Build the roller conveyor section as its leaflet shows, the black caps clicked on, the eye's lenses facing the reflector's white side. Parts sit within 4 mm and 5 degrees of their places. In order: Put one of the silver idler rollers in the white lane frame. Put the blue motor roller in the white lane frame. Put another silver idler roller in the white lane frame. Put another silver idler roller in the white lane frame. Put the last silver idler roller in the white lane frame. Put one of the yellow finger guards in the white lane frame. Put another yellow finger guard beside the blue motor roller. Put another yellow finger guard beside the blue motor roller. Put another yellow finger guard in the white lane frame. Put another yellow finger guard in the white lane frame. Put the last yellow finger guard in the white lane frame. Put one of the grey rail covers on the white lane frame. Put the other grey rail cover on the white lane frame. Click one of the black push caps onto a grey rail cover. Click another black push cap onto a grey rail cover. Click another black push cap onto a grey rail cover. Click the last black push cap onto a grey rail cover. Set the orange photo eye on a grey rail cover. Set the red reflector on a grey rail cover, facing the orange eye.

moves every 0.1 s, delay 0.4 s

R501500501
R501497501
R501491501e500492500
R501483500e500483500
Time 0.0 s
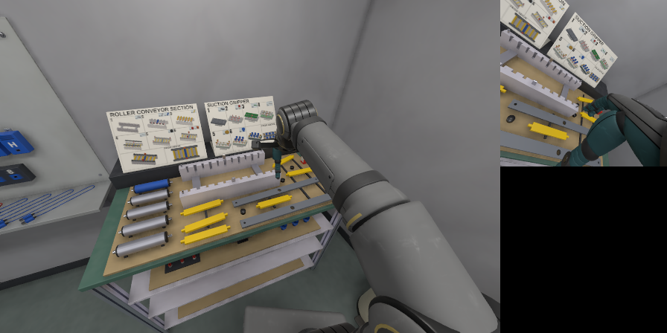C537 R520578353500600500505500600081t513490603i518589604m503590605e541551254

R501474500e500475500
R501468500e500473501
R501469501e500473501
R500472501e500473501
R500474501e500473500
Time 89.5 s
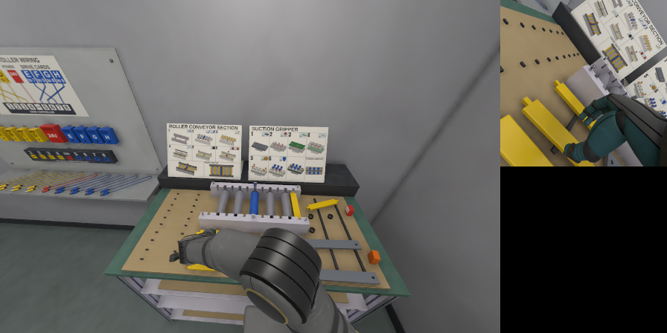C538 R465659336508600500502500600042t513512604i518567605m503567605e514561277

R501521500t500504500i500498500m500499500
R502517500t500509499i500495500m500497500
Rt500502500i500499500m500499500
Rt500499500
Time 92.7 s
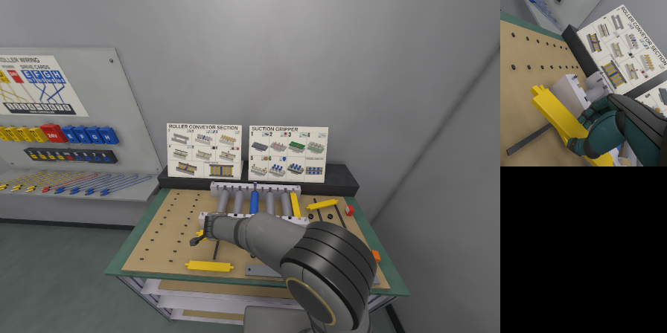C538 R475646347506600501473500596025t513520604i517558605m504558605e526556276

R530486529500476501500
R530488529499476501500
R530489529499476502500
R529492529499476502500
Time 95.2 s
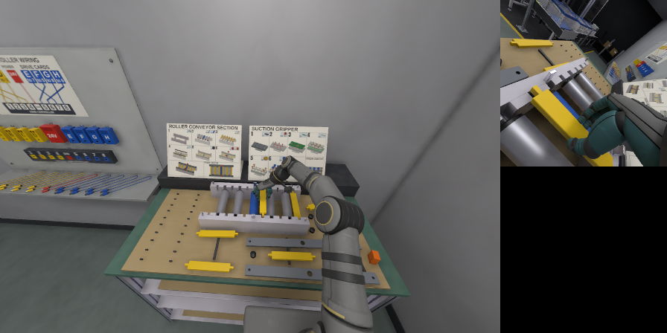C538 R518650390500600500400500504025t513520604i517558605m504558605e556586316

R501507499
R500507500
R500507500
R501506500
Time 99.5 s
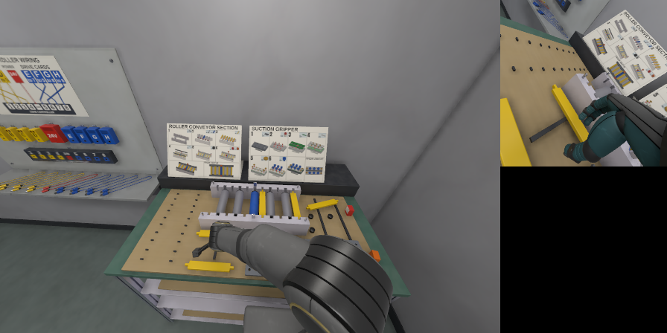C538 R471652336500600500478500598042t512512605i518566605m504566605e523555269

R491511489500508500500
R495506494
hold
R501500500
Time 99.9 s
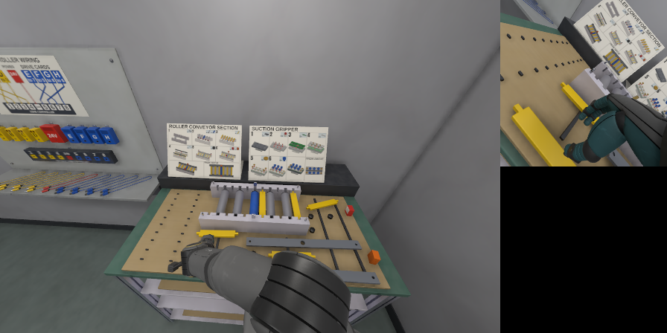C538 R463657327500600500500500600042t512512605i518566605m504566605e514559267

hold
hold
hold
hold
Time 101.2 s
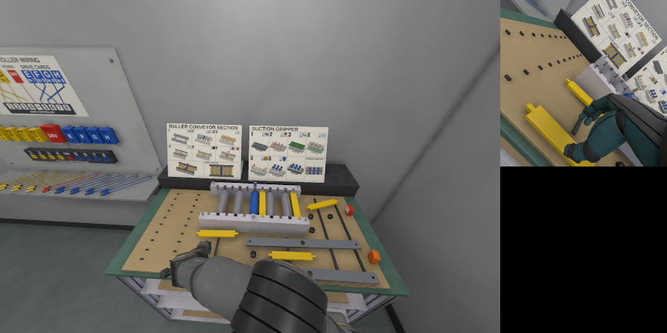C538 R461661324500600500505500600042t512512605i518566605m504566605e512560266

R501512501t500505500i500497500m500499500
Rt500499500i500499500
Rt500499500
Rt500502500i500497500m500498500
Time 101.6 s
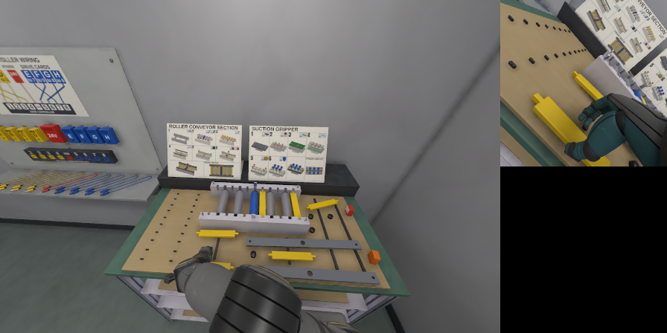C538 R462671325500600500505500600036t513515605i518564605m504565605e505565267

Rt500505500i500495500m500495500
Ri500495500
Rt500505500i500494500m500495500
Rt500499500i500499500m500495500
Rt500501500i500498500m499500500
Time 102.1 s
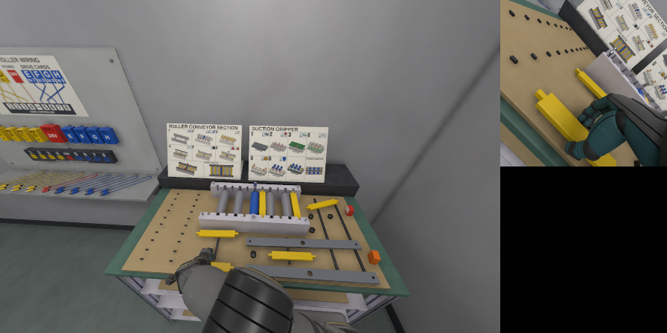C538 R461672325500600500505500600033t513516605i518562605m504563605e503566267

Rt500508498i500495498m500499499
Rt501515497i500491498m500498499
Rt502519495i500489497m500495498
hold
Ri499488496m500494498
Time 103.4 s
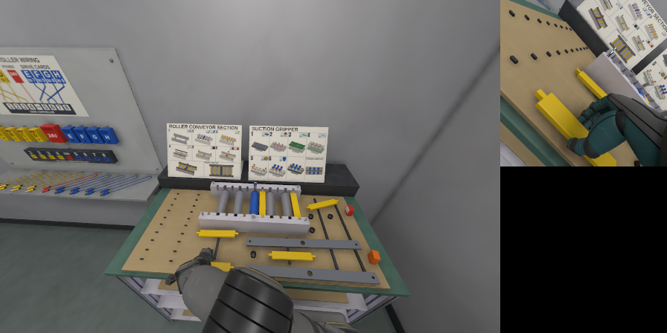C538 R461672325500600500505500600025t513520604i518558606m503558605e503566267

R515462525500483500500
R518468531500479500500
R520474533500478500500
R520480534500477500500
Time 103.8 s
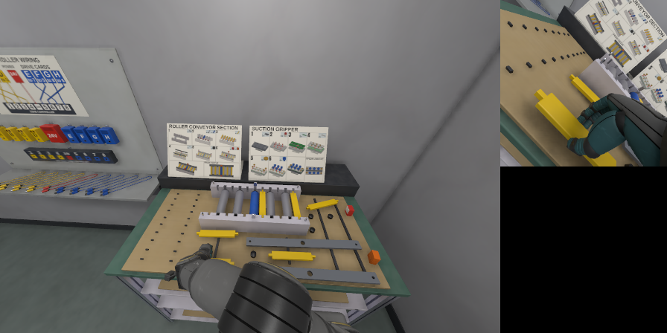C538 R463663327500600500501500600025t513520604i518558606m503558605e513560267

R520483533500477500500
R520486533500477500500
R520488533500477500500
R520490534500477500500
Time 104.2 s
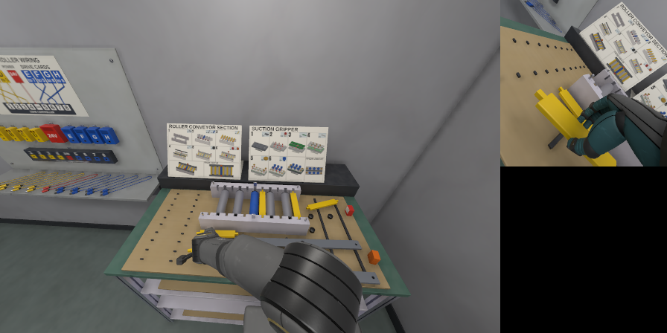C538 R467653335500600500480500598025t513520604i518558606m503558605e521556270

R520491535500477500500
R521493535500477500500
R521494534500476500500e530510534
R520495534500476501500e530514534
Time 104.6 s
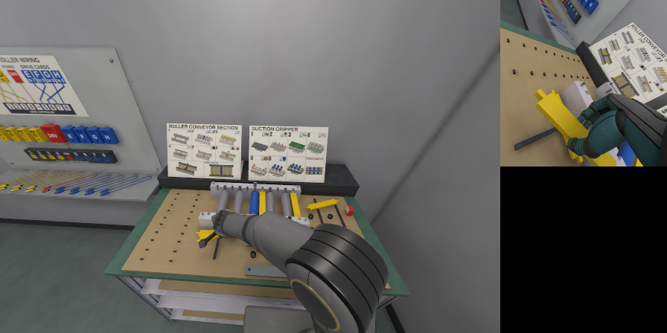C538 R474648346500600499455501589025t513520604i518558606m503558605e529555276

R520496534500476501500
R520497534501477501500
R521498533501477501500
R520500533500477500500
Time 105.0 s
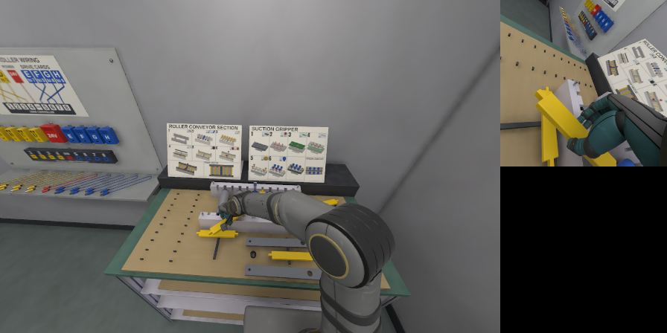C538 R480645358501600499432501574025t513520604i518558606m503558605e538557287

R520501533500477500500
R519503533500477500500
R519504531500478500500
R517505528500480500500
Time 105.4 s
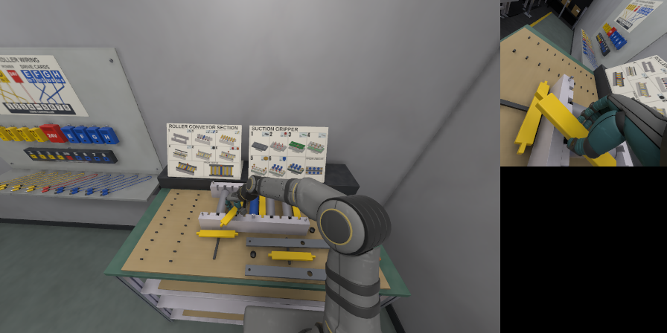C538 R487644371500600500413500549025t513520604i518558606m503558605e549566301

R515506524500483500500
R512508519501487500500
R509509514501491500500
R505507508500495500500
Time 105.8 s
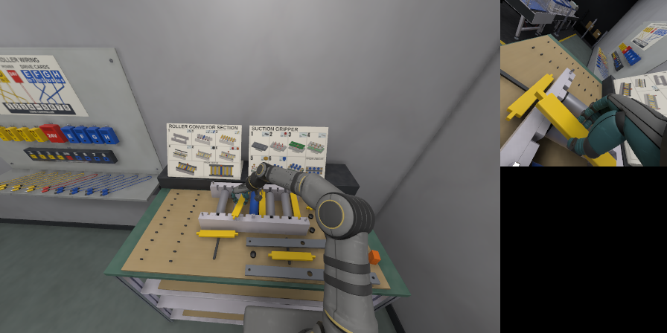C538 R493645381500600500404500526025t513520604i518558606m503558605e552575310

hold
R501501501500499500500
R501499500
hold
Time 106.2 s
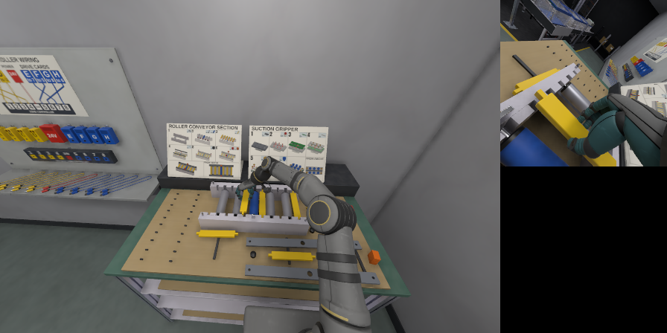C538 R497648388500600500400500509025t513520604i518558606m503558605e551585317

hold
R501501500t501517496m501495499
R501504500500499501500
R501506500
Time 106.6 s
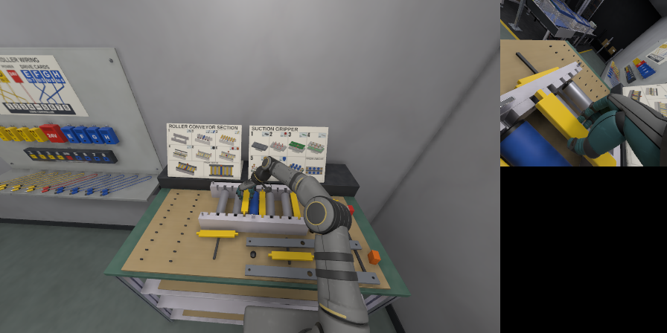C538 R498649389500600500400500507025t513520604i518558606m503558605e551587318

R500507500
R500507500
R500507499
R501506499
R501506500
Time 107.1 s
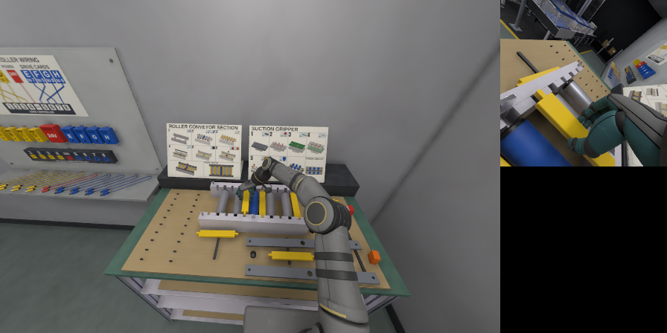C538 R498650389499600500400499506025t512520605i518558606m504559605e551588318

R501506500
R501507500
R501507500
R501507500
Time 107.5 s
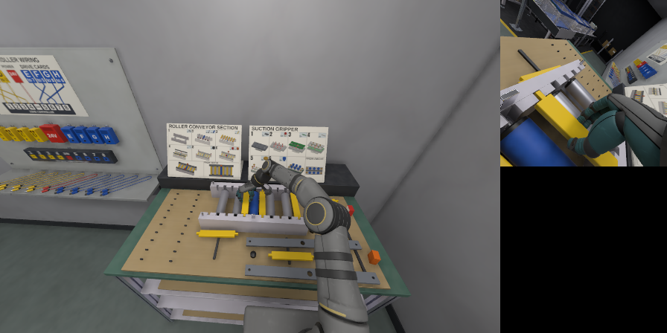C538 R497653389499600500400499506025t512520605i518558606m504558605e551589319

R500505500
R500503500
hold
hold
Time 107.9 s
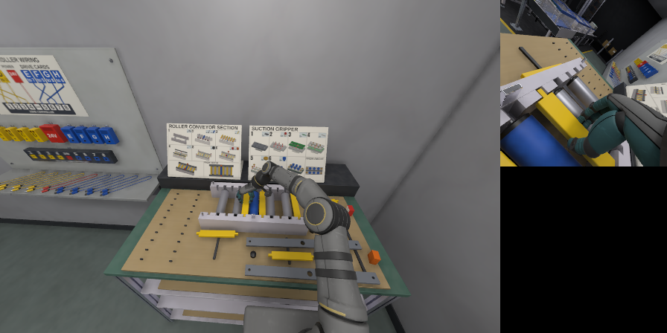C538 R498655389499600500400499506025t513520605i518558606m504558605e551590319

hold
R501499499
Rt501515496i499489497
Rt501507499i500495499m500498500
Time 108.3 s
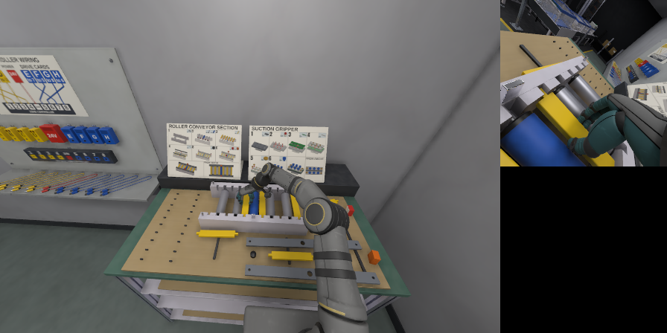C538 R497657389499600500400499506025t513520605i518558606m504558605e551591320

R501498500t500499500i500501500m500501500
Rt500499500
R501496500t500501500i500499500m500500499
R503492500t500500499i500499500m500500499
R506485500500501500500t500498500i500502500m500502500
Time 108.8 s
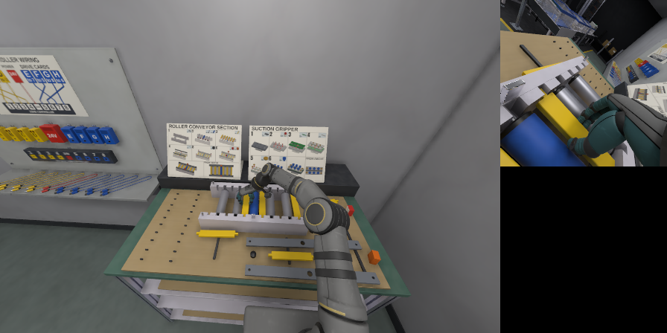C538 R497657389499600500400499506026t513520605i518558606m504559606e551591320

R518481502500506500500t500493499i500508499m500508500
R534481503500512500500t500498500i500502499m500503500
R549484505500517500500t500495500i500505500m500506500
R560487505500521500500t500497500i500503500m500502500
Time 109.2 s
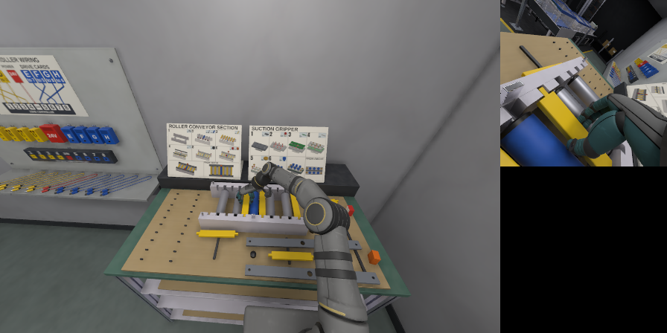C538 R498655389499600500400499506028t513519605i518560606m504560605e551590319

R565491506500523500500i500503500
R568493506500524500500
R568495507500524500500
R569496507500524500500
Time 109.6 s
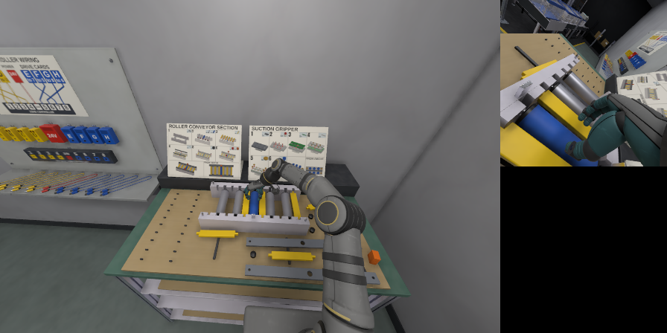C538 R509649390499600500402499520038t513514604i518565605m504566605e556585316

R568498507500524500500
R568500507499524500500
R568501507499524500500
R568502507500524499500
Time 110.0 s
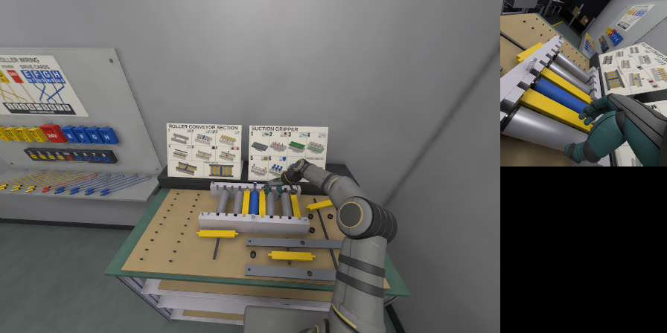C538 R532647393499600501412499547042t512512604i518567605m504567605e565579309

R568504506500524499500
R568506506500524499500
R567510507500523500500
R565513507500523500500
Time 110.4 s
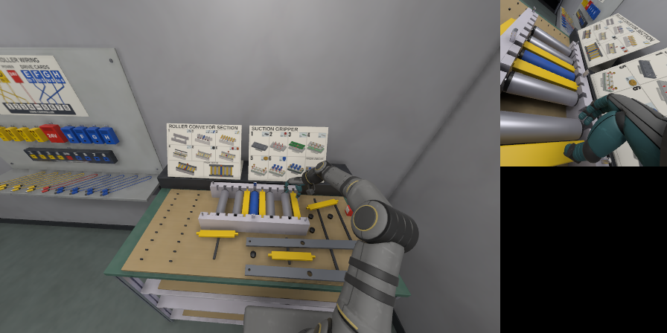C538 R559647396499600500431499573042t512512604i518567605m504567605e573577304

R559516506500521500500
R552519505500519499500
R538521504500513499500
R525521503500509499500
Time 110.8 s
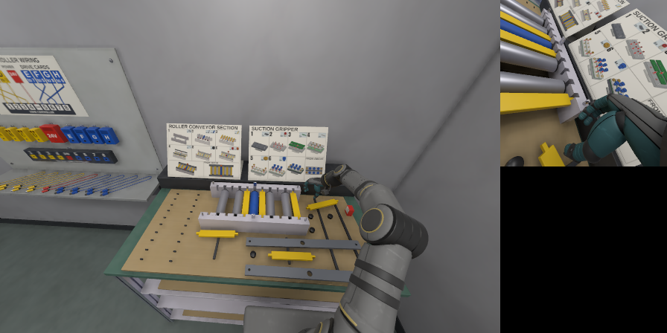C538 R582650398499600500454500589042t512512604i518567605m504567605e577581304

R512516502
R505509500
R501503500
hold
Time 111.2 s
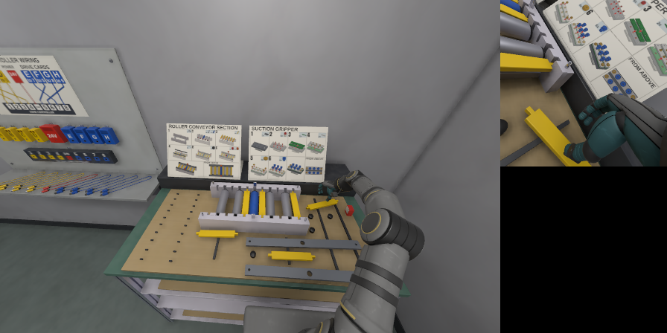C538 R597657400500600500471500596042t512512604i518567605m504567605e580587306

hold
hold
hold
hold
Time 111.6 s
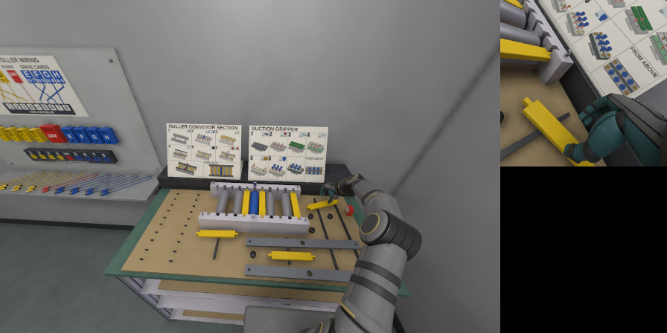C538 R598659400500600500473500596042t512512604i518567605m504567605e581588306

R499500499
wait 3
R499507500
R499514500
R499522500
R500524501t500503500i500497500m499497500
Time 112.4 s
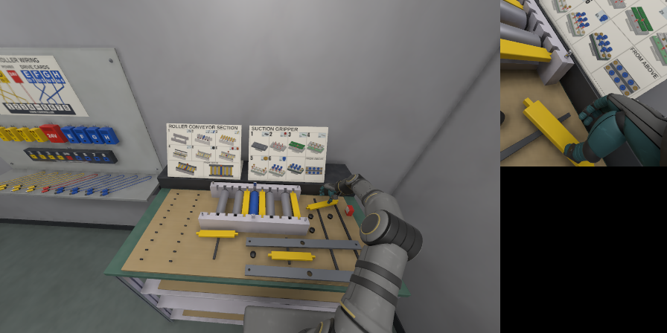C538 R598659399500600500473500596042t512512604i518567605m504567605e581587306

R500522500t500504500i500498500m499499500
R500517500t501510499i500495499m500497499
R500510500t500502500i500499500m500499500
Rt500506499i500495499m500497499
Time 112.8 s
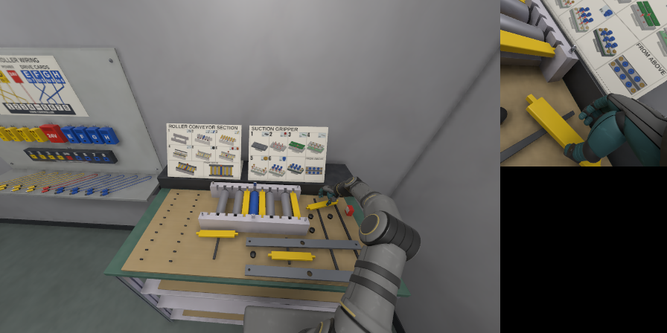C538 R597664399500600500473500596042t512512604i518567605m504567605e581589307

Rt500496501i500500501m500499501
Rt500501500i500498500m500498500
Rt500503501i500497501m500496501
Ri500495500m500495500
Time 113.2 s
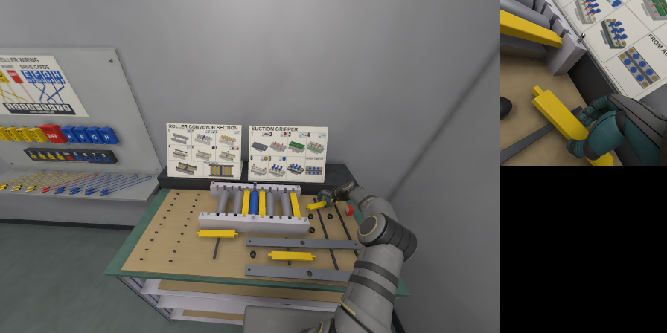C538 R597670399500600500473500596033t513518604i518563605m503564605e582593308

Rt500504500i500495500m500495500
Rt500501500i500498500m500499500
Rt500508498i500496499m500498499
Rt501514496i499492498m500497499
Rt501518495i499489497m500495498
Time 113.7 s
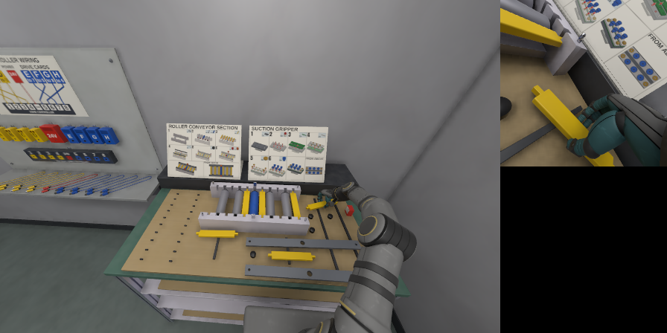C538 R597670400500600500473500596028t513520605i518560606m503560606e582593308

hold
Ri500488497m500494498
hold
hold
R500492500
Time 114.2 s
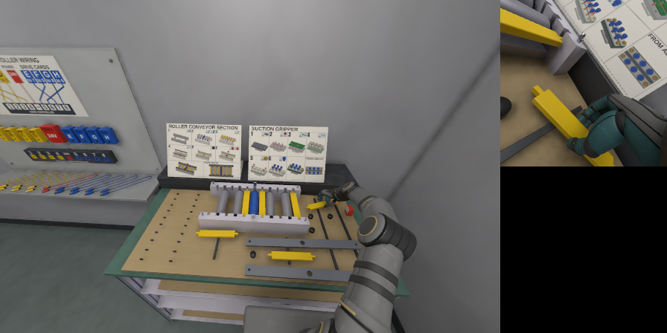C538 R597670400500600500473500596025t513521604i518559605m503560605e582593308

R499483499
R494472499500497500500
R487466497500493500500
R478463496500487500500
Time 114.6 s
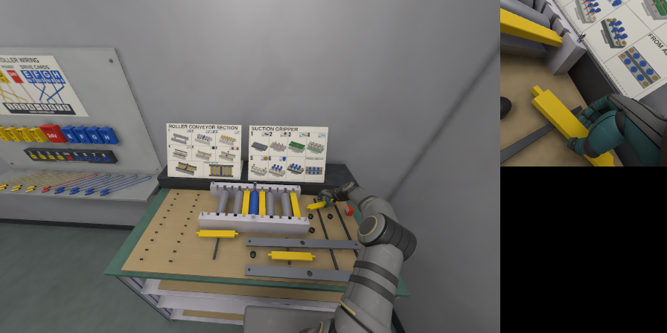C538 R597670400500600500473500596025t513521604i518559605m503559605e582593308

R471464494500482500500
R465468493500479501500
R463473493500478501500
R463477493500478501500
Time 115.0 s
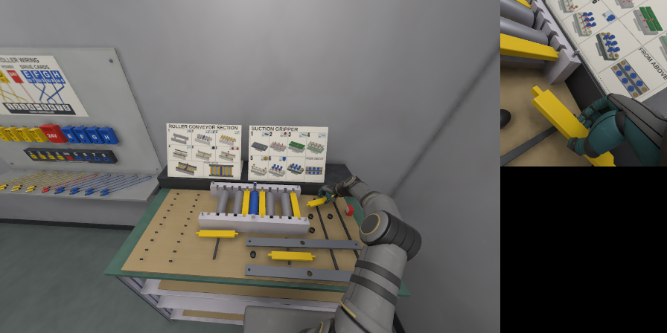C538 R595661399500600500468500595025t513521604i518558605m503559605e581589306

R463481493500477500500
R462483493500477500500
R462486493500477500500
R462488493499478500500
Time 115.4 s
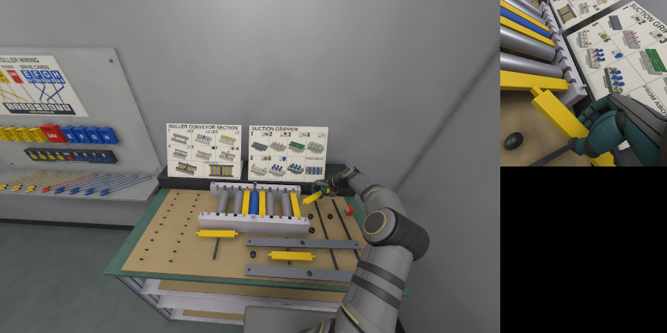C538 R583650397500600500446500584025t512521604i518558605m503559605e579583304

R462489493499478500500
R463491493499478500500
R463493494500477501500
R463495494500477501500
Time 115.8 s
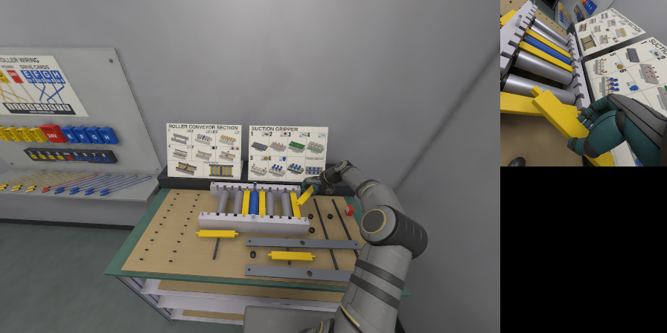C538 R570645394500600501425500567025t512521604i518558605m503559605e577581304

R462498493500477501500
R463501493500478500500
R465504493500479500500
R469508494500481500500t503517495i499489497
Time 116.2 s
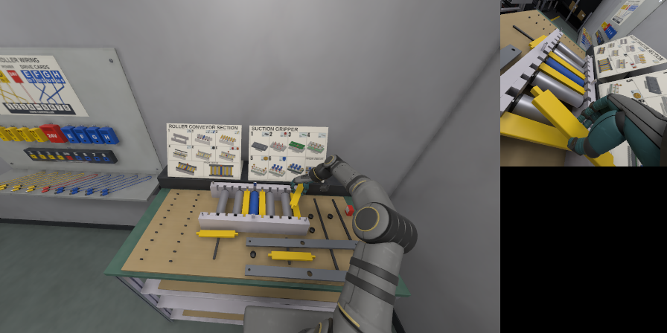C538 R557642392500600500410500544025t512521604i518558605m503559605e574581306

R473513495500484500500
R480517496500488500500
R487518497499492500500
R494513499
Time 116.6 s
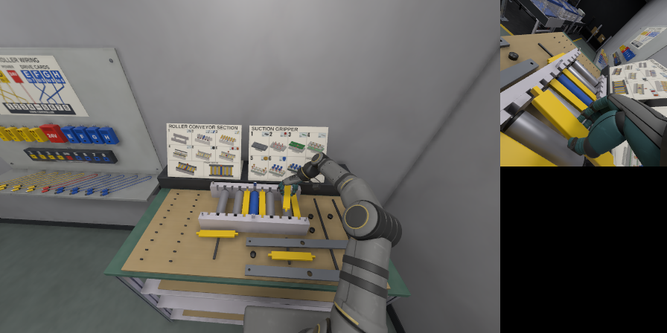C538 R545642390500600500402500520025t512521604i518558605m503559605e571583310

R498507499500499500500
R500501500
hold
Rt501517495
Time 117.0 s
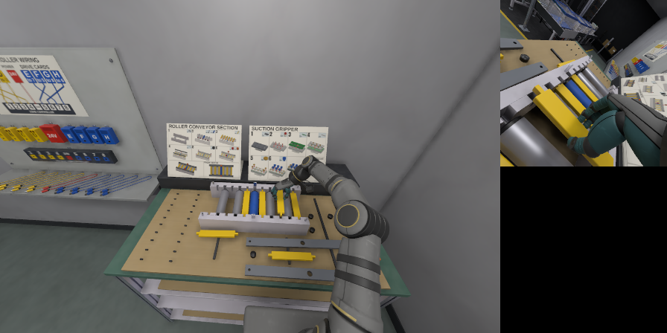C538 R538649388500600500400500505025t514521604i518559605m503559605e568587313

hold
hold
R500500500500499500500
R500502501499498500500
R500504501
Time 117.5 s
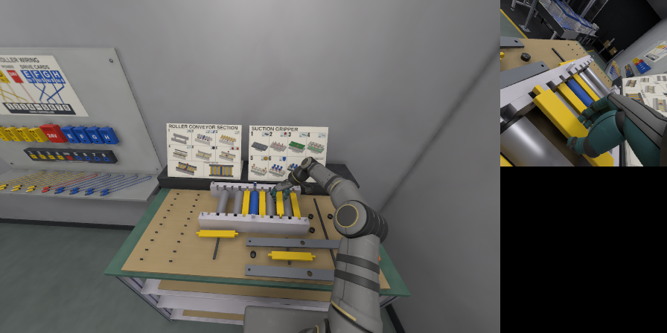C538 R538649388500600500400500505025t514521604i518559605m503559605e568587313

R500506501499498500500
R500507500
R501506500
R501506500t500516495
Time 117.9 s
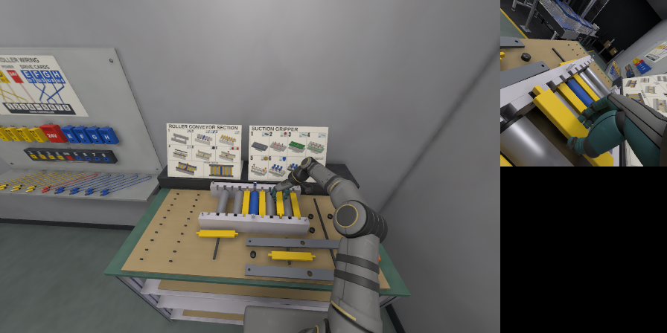C538 R538649388500600500400500504025t513521604i518559605m503559605e568588314

R501506500
R500507500
R500507500
R500507499
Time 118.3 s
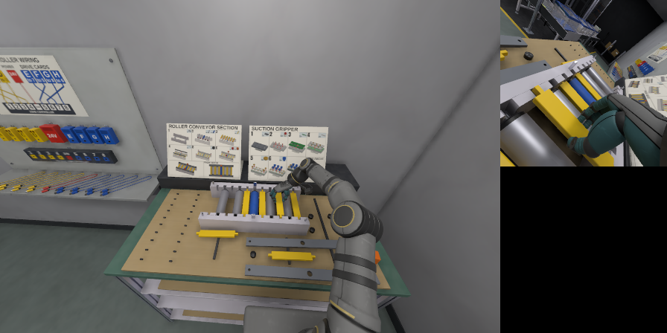C538 R537652388500600499400500502025t513521604i518559605m503559605e567589315

R500507499
R501506499
hold
hold
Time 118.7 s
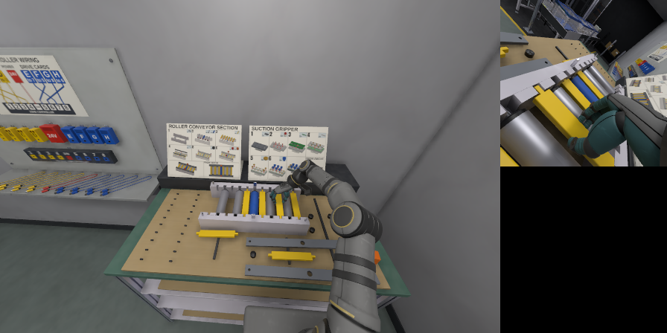C538 R537655389500600499400500503025t513521604i518559605m503559605e568591315

R500500500
hold
hold
R500499500t500512497i500492498m501496499
